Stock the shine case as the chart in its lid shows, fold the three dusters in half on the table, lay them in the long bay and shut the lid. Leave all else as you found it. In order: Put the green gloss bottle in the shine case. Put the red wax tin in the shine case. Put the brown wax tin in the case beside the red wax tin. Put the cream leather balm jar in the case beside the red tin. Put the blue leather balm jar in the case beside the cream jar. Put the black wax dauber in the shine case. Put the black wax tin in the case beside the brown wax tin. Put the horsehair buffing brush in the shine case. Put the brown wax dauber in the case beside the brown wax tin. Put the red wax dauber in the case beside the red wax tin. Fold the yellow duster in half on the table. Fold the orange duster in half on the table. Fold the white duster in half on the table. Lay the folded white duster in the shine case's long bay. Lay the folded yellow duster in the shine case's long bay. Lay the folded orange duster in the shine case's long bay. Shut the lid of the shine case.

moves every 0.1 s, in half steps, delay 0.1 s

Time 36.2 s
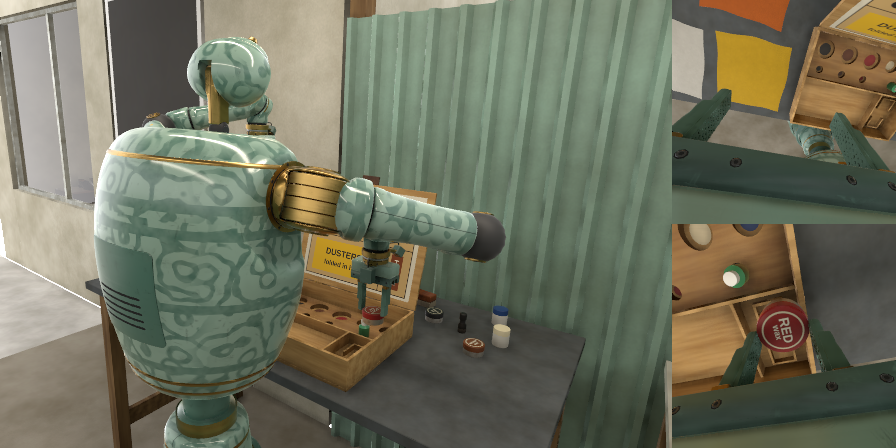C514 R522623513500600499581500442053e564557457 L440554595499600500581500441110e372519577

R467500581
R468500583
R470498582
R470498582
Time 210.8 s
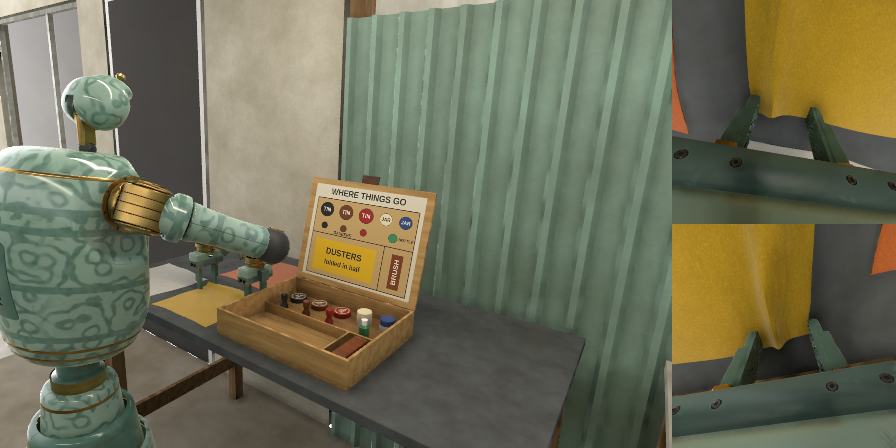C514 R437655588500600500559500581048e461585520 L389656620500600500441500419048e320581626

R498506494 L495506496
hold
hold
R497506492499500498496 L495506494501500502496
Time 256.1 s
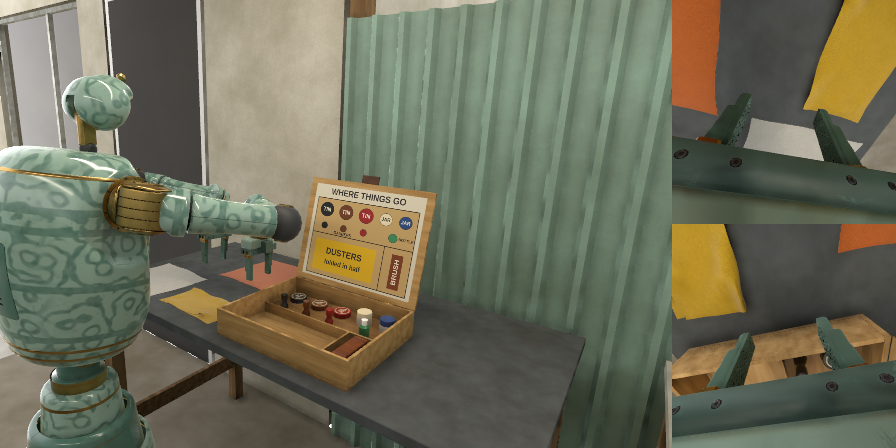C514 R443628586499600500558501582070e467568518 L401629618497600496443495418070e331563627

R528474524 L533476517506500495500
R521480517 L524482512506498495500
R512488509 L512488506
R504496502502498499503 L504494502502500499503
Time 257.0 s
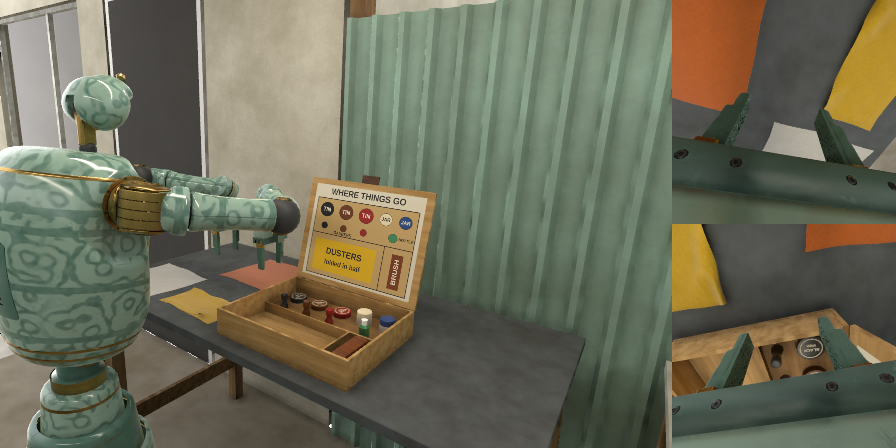C514 R449624591500600500557500582073e467566520 L407624622500600500443501418073e335561625

B502504499
B506511497
B510518495
B514524494
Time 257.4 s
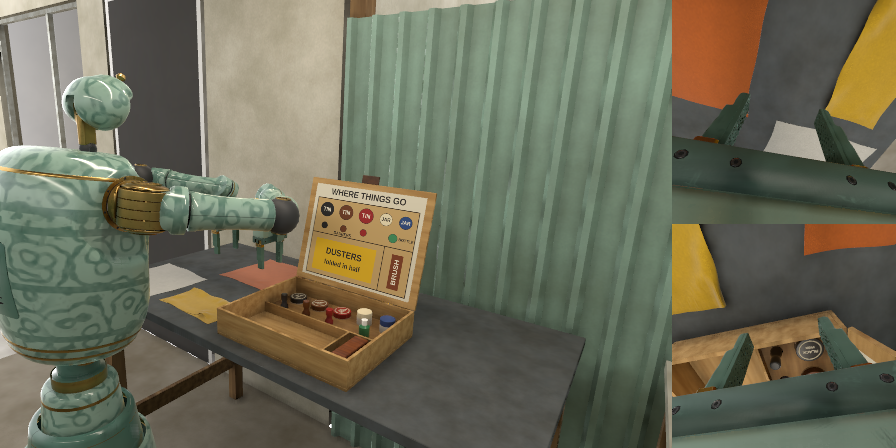C514 R448623593500600501557500582073e466566522 L407624625500600501443501418073e334561628

B517530492
B519534491
B521536490
B521536490
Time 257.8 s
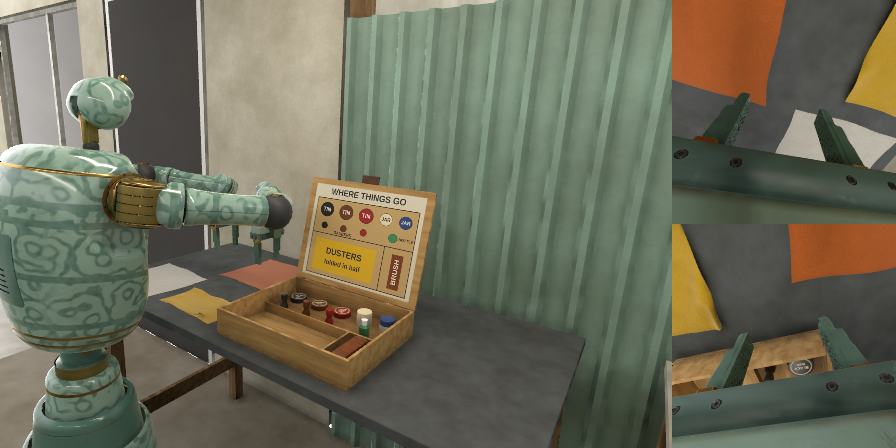C514 R443623607500600501560500580073e459566535 L403624639500600500441501420073e331561645

B520535491
B518531492
B515527493
B512521494
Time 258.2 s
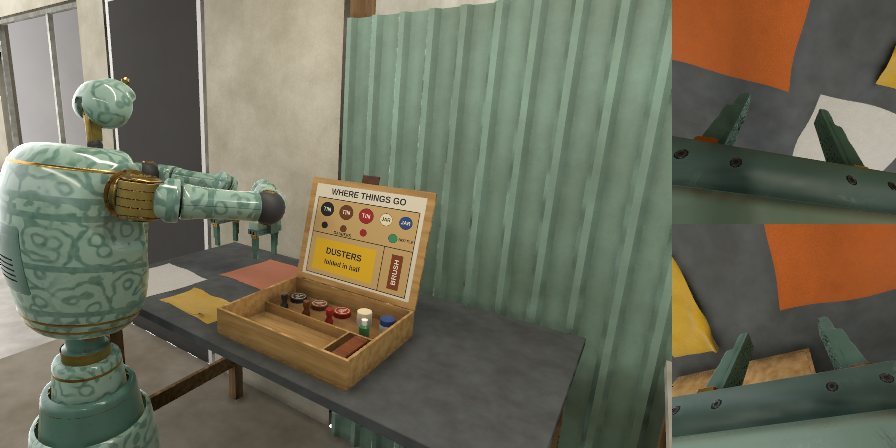C514 R440624617500600500561500579073e455566544 L401624651500600500439500421073e329561656

B508514496
hold
hold
hold
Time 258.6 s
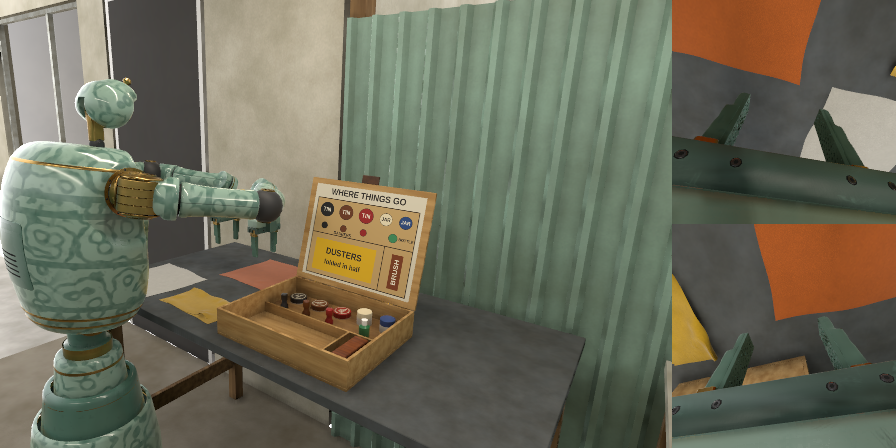C514 R439624622500600500562500578073e452566550 L400624655500600500438500421073e328561663

hold
hold
hold
hold
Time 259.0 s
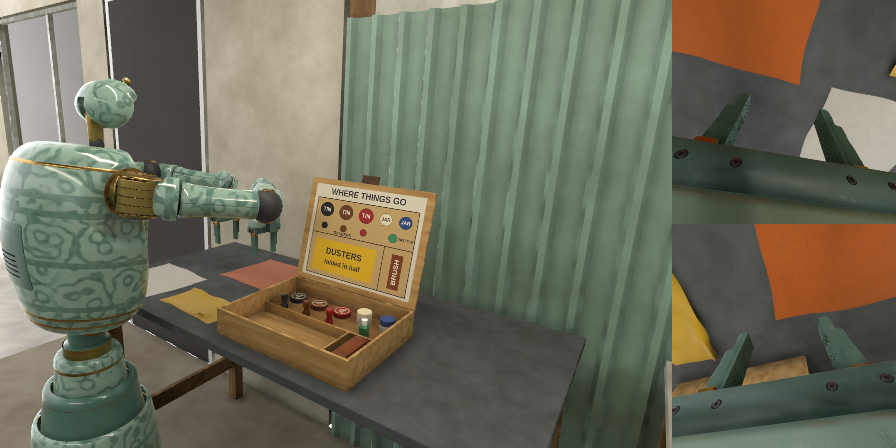C514 R439624622500600500562500578073e452566549 L400624655500600500438500421073e328561663

L499500498
R500510500e501510502 L500510500e501514502
R500528500e507528502 L500526500e502534506
R500544500498500501500e511544504 L500544500498500501500e503550510
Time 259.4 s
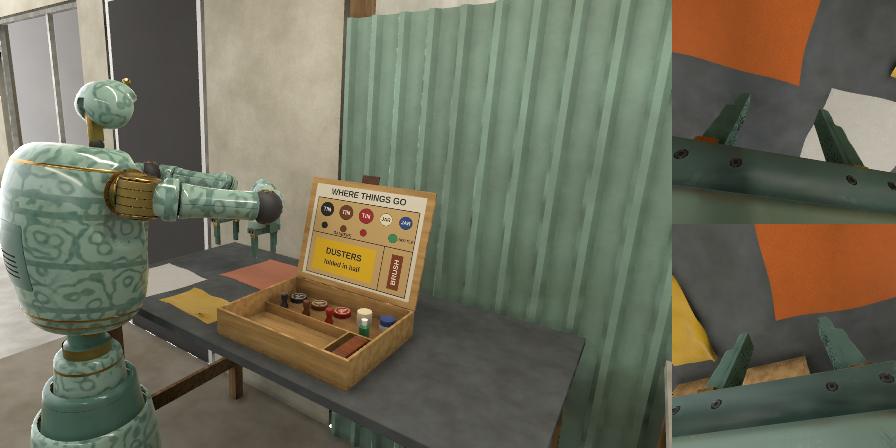C514 R439625621500600501562500578073e453566549 L400626655500600500438501421073e328562663

R500552500e512550503 L500554500e503556513
R500552500e512548503 L500552500e503554513
R499542498e512542503 L497542500e501546514
R497532500e514534502 L497532500e501538514
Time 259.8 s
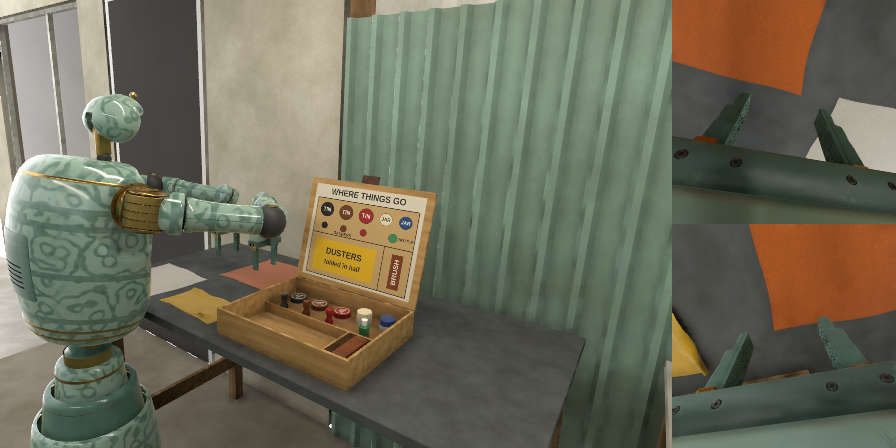C514 R439637621499600500562501578073e455577550 L400637655500600500438499422073e328574666

R497520500502500499500e514526502 L499520498502500499500e502528516
R499504498 L500504497
L499496498
hold
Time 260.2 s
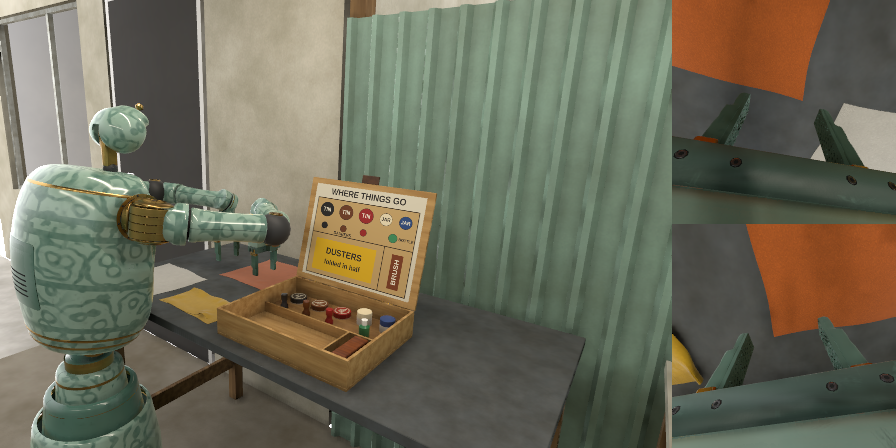C514 R439639621500600501562500578073e458582550 L400640655501600501438501421073e328579669

hold
hold
R505502506 L504504505
R510504513 L509504511
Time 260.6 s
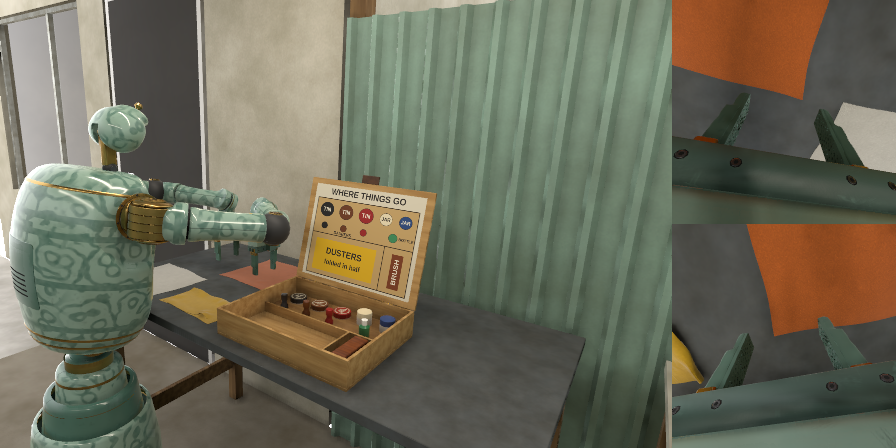C514 R439640621500600500562500578073e458582550 L400640655500600500438500422073e328579669

R516506521 L513506517
R522508526 L519510521
R527510532500502500500 L522512526
R531510537 L524514532
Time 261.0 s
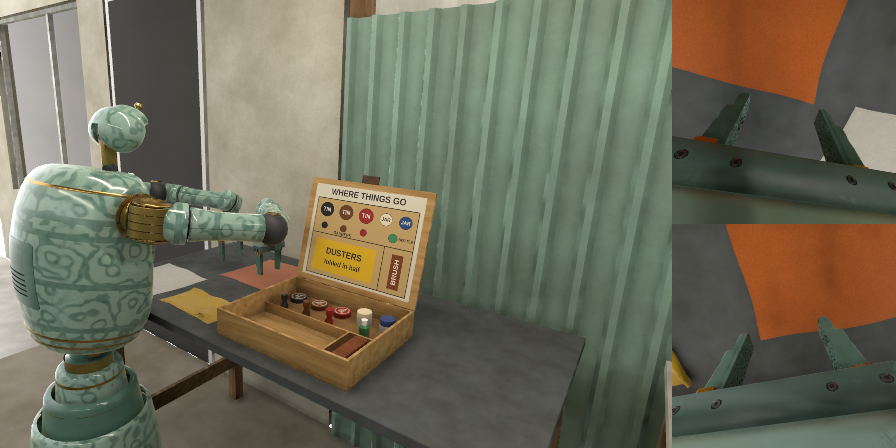C514 R443641626499600500562500578073e456583554 L404642659500600500438500422073e331581667

R536512543 L530516535500502500500
R539514543 L532516538
R540516535 L531518537
R538518523 L526520533
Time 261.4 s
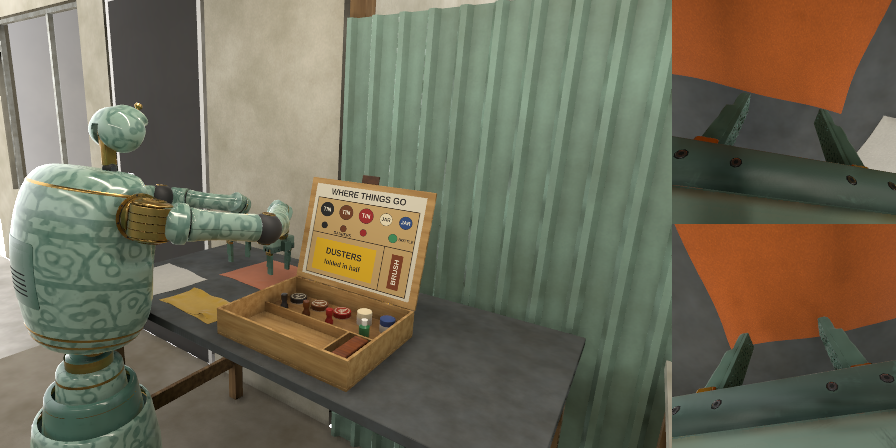C514 R451644635499600500563501578073e451585562 L410646667499600499437499422073e337583663

R534518512 L521518527
R531518501500500497500 L519514521
R526514498 L516510518
R519512498 L511508514
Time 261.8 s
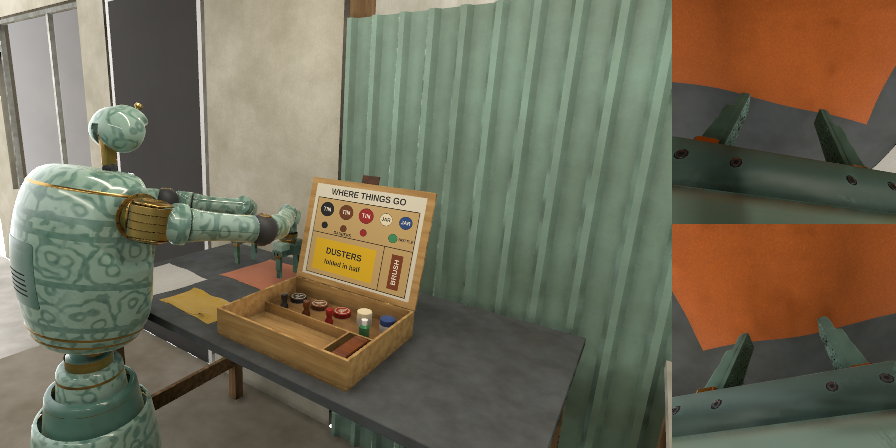C514 R459649638500600500563500578073e447587566 L414650673499600500437499422073e343586658

R512506499 L505504506
hold
hold
hold
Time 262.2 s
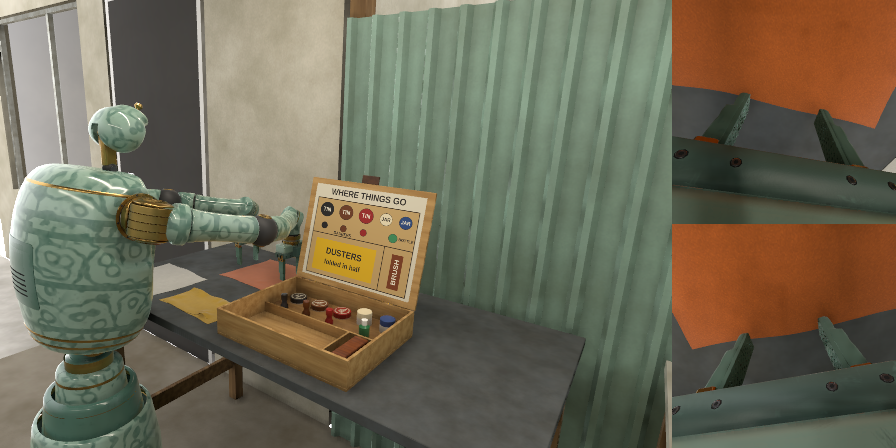C514 R461650638500600500563500578073e447588566 L416651674500600500437500422073e346586656

hold
R500506500 L500506500
R501512502 L500512500
R503514500 L500514500
R503512500500502500500 L500512500
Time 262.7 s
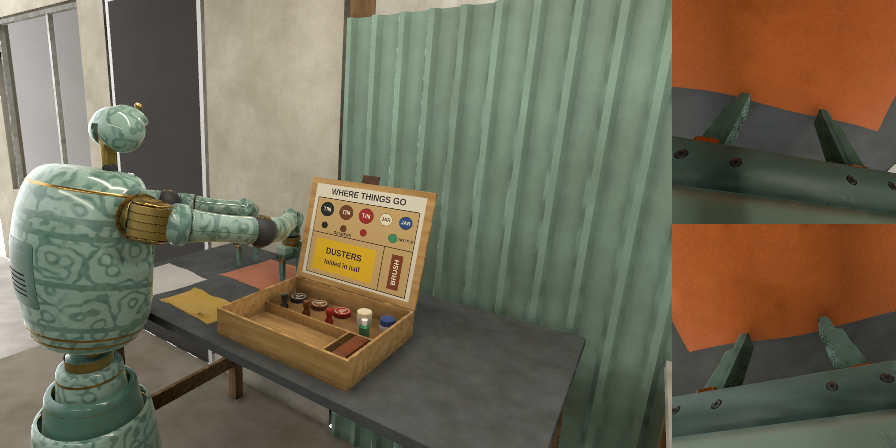C514 R461652638500600500563500578073e446588567 L416653674500600500437500422073e346587655

R502506499 L499506498500498500500
L499502498
hold
hold
hold
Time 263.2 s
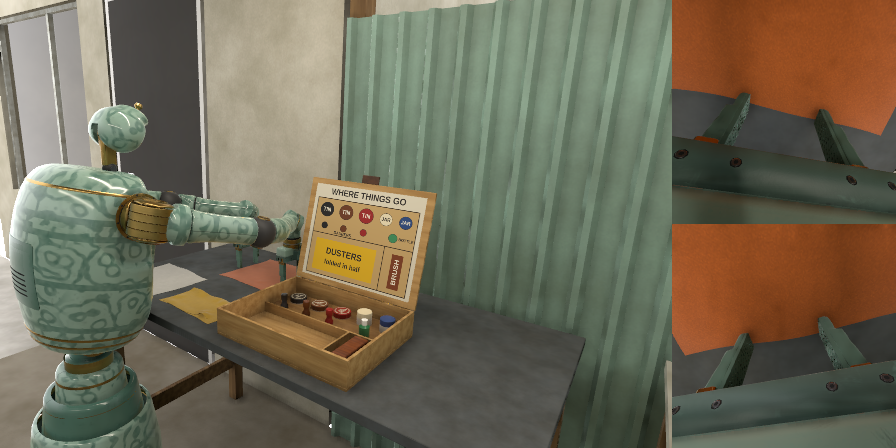C514 R461653638500600500563500577073e446589567 L416654674500600500438500421073e347588655

R500502500 L500502500
R500504500 L500504500
R499506498 L499504498
R499504498 L499504498
R499504498 L497506500
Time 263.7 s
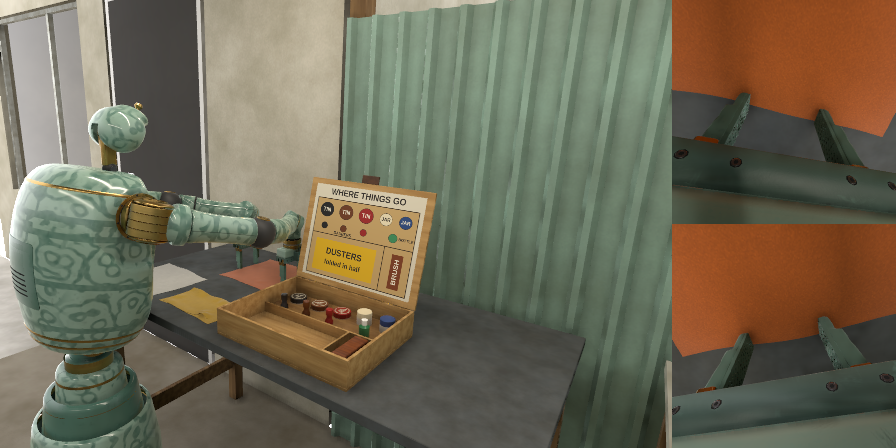C514 R462654638500600500563500577073e445590567 L416655674500600500438500421073e347588655

R497506500 L499506498
R497506500 L500506500
R500506500 L500504500
R500506500500500500497 L500506500500500500497
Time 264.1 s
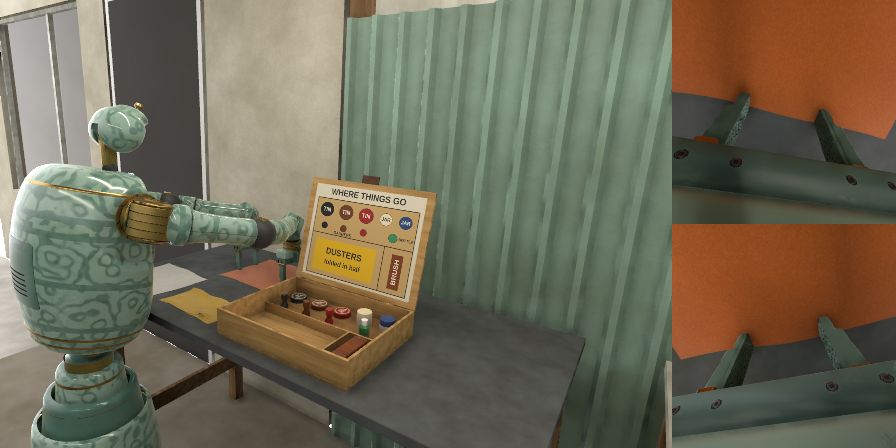C514 R461655638500600500563500577073e445590568 L415656674500600500438500422073e347589654

L500506500500500500496
R500506500500500500497
L501506502502500499500
hold
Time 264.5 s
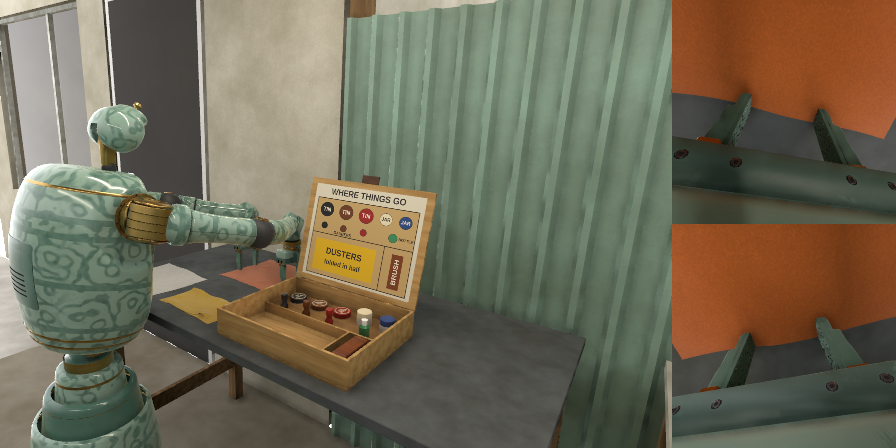C514 R461655638500600500563500577068e445590568 L415656674499600500438499422069e347589654

R500506500500500500496 L500506500500500500495
hold
R500506500500500500495 L501506502502500499495
hold
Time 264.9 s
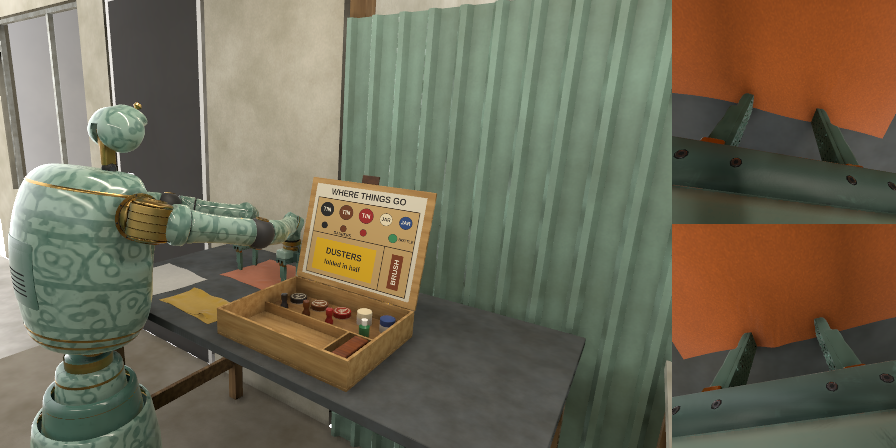C514 R461655638500600500563500577065e445590568 L415656674499600500438499422065e347589654

R500504500500500500495 L501504502500500500495
hold
R500506500500500500495 L501506502502500499495
hold
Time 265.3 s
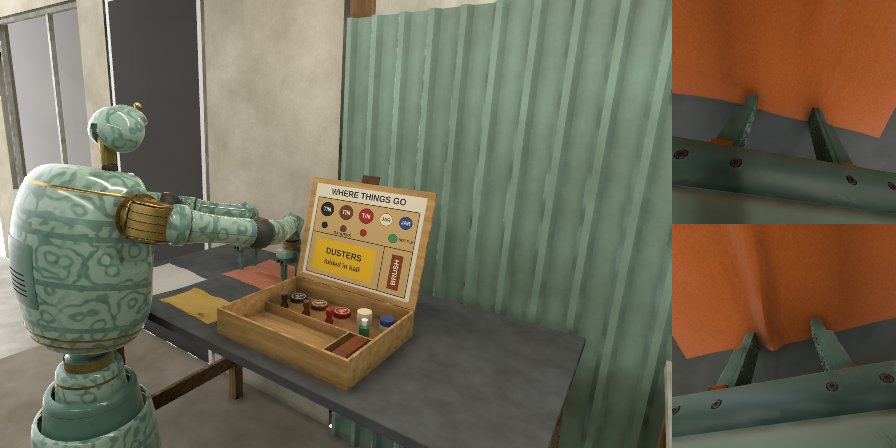C514 R461655638500600500563500577053e445590568 L416656674500600500438499422053e347589654

R500506500500500500495 L500504503500500500495
hold
R502506499500500500495 L500506503502498499495
hold
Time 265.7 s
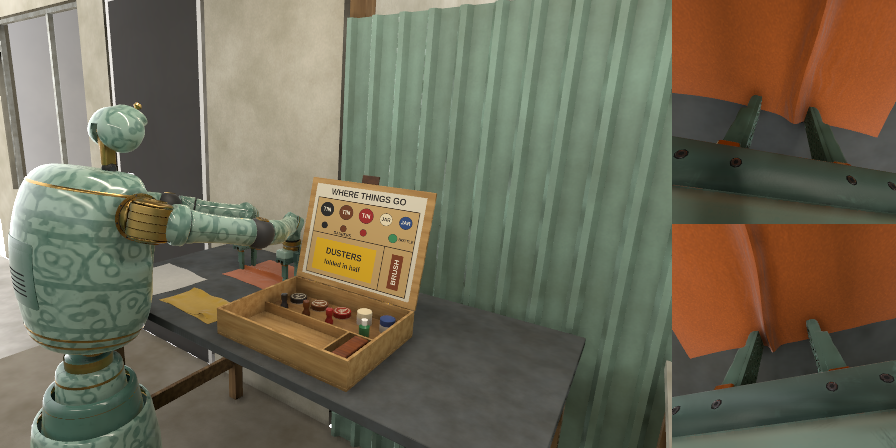C514 R461655638500600500564500577045e445590568 L416656674500600500438499422045e347589654

R502506499500500500495 L498506501500500500496
hold
L501506502502500499497
hold
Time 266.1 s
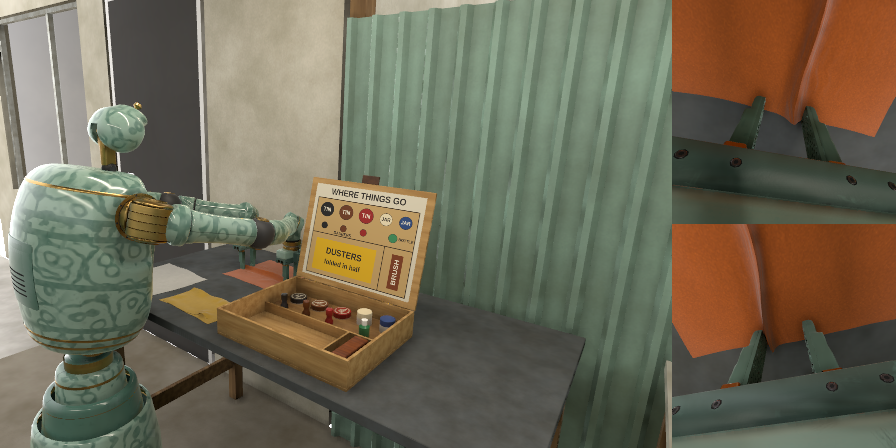C514 R461655638499600500564500577041e445590568 L415656674500600499438499422042e347589654

R500506500499500498495 L500506503500500500497
hold
R500506500500500500495 L501506502503500500495
hold
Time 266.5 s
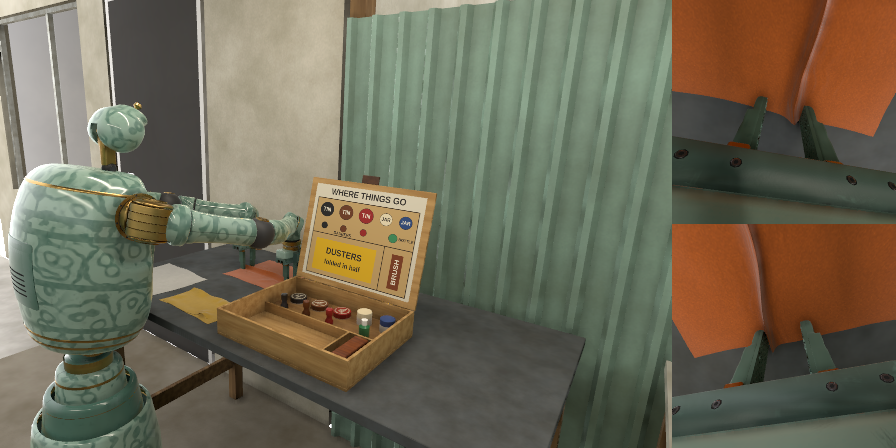C514 R461655638500600500564500577033e445590568 L415656674500600499438499422034e347589654

R502506499500500500496 L501506502500500500495
hold
R502506499500500500495 L500506503502500499495
hold
